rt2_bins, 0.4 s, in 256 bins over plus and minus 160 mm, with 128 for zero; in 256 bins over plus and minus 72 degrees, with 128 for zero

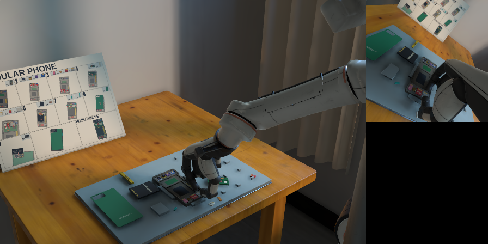R 432 228 774, -6 1 -100, 98 19 -5, 8, tips 25 45 155, 25 85 157, 9 64 89, -14 60 80, -31 60 72. Camera -494 671 1511, 82 -35 -45, -39 -92 0

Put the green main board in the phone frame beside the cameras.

0 130 117 144 127 123 128 243 128 130 128 128 129 128 128 127 138 128 127 136 129 124 135
